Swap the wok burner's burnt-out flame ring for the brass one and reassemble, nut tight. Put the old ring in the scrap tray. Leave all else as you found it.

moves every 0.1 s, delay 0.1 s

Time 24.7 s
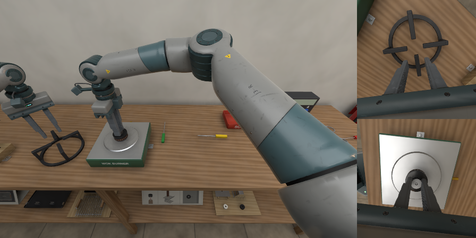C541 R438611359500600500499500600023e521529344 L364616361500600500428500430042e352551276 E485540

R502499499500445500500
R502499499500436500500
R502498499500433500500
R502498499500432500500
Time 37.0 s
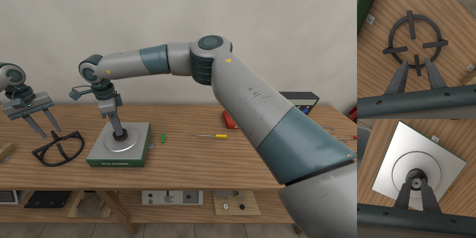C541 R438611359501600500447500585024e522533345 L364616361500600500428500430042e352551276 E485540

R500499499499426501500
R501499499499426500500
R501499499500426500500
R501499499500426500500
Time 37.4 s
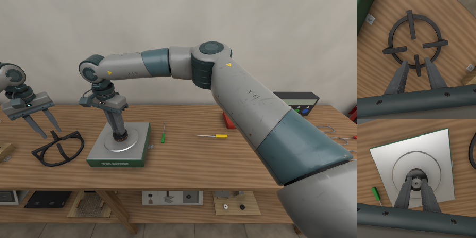C541 R438611359500600500402500518024e523537346 L364616361500600500428500430042e352551276 E485540

R501499499500426500500
R501499499499427500500e498508500
R501499499500441500500
R501499499500463500500
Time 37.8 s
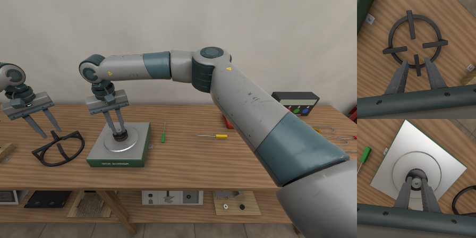C541 R438611359500600500420500440024e523539347 L364616361500600500428500430042e352551276 E485540

hold
hold
hold
hold
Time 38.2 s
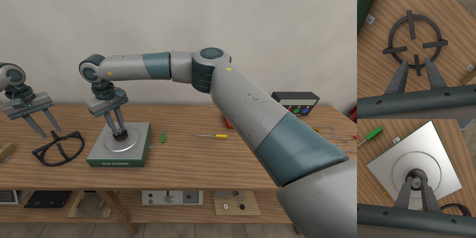C541 R438611359500600500436500423024e523539347 L364616361500600500428500430042e352551276 E485540

R502499499500523500510
R502499499500546500508
R501499499500564500500
R501499499500571500500
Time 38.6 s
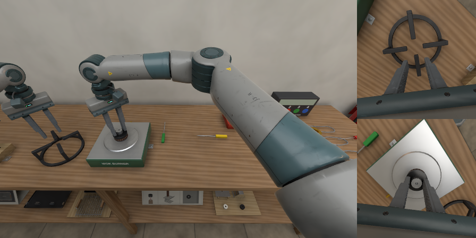C541 R438611359500600500416500445032e523539347 L364616361500600500428500430042e352551276 E485540

R501499499500573500500
R502499499500573500500e497491497
R502499499500573500500
R501499499500574500500
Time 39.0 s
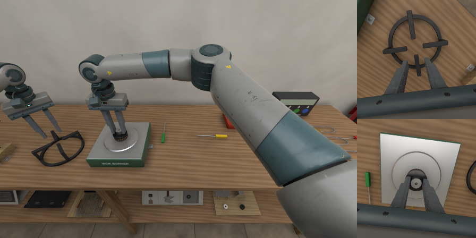C541 R438611359501600500403501524032e522535346 L364616361500600500428500430042e352551276 E485540

R501499499500574500500
R501499499500574500500
R502498499501574500500
R502499499501574500500
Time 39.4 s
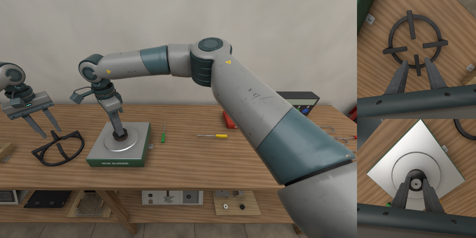C541 R438610359501600500453501588032e522532345 L364615361500600500428500430042e352551276 E485540

R501499499500573500500
R501499499500573500500
R501498499500573500500e495488495
R501499499501574500500
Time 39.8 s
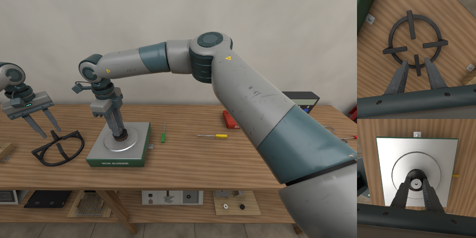C541 R438610359500600499533500594032e521529344 L364615361500600500428500430042e352551276 E485540

R501499499501574500500
R501499499501574500500
R502499499500574500500
R502498499500574500500
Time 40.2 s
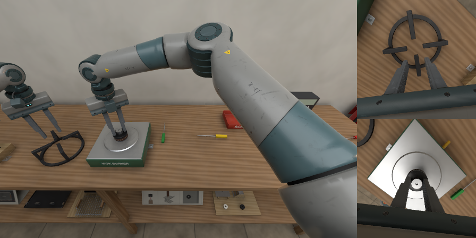C541 R438611359500600500592500538032e520524342 L364616361500600500428500430042e352551276 E485540

R502499499500573500500
R502499499500573500500e491485491
R501499499501573500500
R501498499501566500500
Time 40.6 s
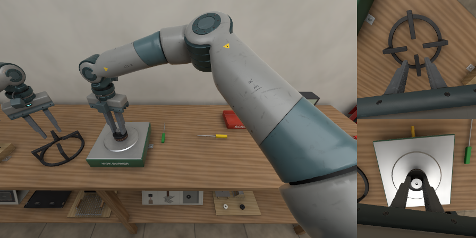C541 R438611359500600500590500457032e518518339 L364616361500600500428500430042e352551276 E485540

R501498499500528500500
R502498500500483500488
R502499500500449500500
R502500500500434500500
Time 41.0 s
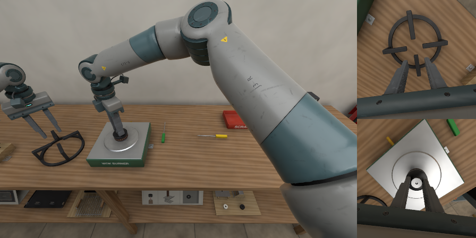C541 R438610359500600500578500437024e518518339 L364616361500600500428500430042e352551276 E485540

R502499500500428500500
R501499500500427501500
R501499500500426501495
R501499500500426500500
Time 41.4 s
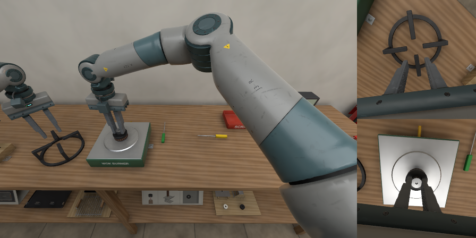C541 R438610358500600500599500512024e520523342 L364616361500600500428500430042e352551276 E485540

R501499500500426500500
R501499500500426500500e501516505
R500499500499427500500
R500499500499427500500
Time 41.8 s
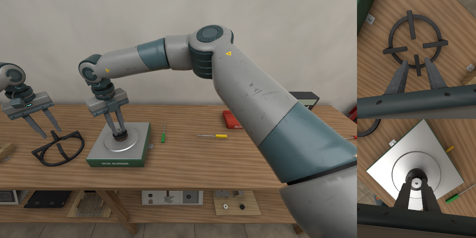C541 R438610359500600500557500582024e521528344 L364616361500600500428500430042e352551276 E485540

R500499500499426501500
R500499500500426501500
R500499499500426501500
R500499499499426501500e499511502
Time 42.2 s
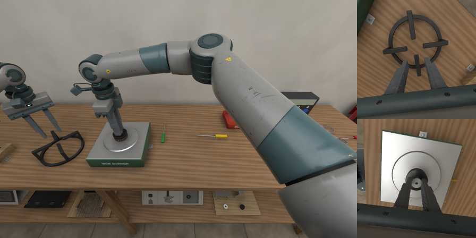C541 R438611359501600500478500598024e522533345 L364616361500600500428500430042e352551276 E485540

R500499499499426501500
R500499499499426501500
R500499499499427500500
R500499498499427500500
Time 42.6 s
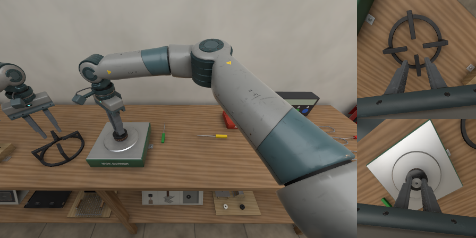C541 R438610359500600500413500549024e522535346 L364616361500600500428500430042e352551276 E485540

R501499498500426500500
R501499498500426500500
R501499498499426500500
R501499498499430500500
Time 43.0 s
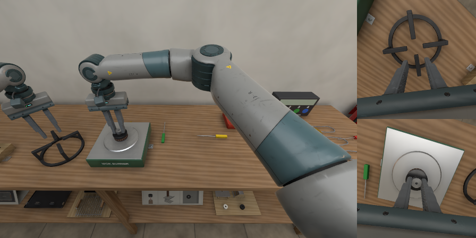C541 R438610359500600500405500468024e523539346 L364616361500600500428500430042e352551276 E485540

R501500498500449500500
hold
hold
hold
